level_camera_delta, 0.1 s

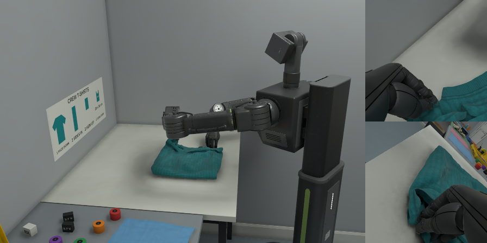R 148 761 1670, -1 100 0, -29 0 -96, 0, tips 13 36 106, 19 45 106, 3 40 106, -10 38 102, -24 40 92. L -48 707 1693, 0 100 3, -1 3 -100, 0, tips 10 -40 103, 19 -43 106, 2 -41 107, -11 -38 102, -23 -40 92. Base. Camera 775, -1 34 94, 100 3 0

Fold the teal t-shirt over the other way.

R500494499500500500500t505539478i497479490m501489493l500501500 L499496500500500500501t507473483i496521489m503513493r500499500l500500500 B500500500
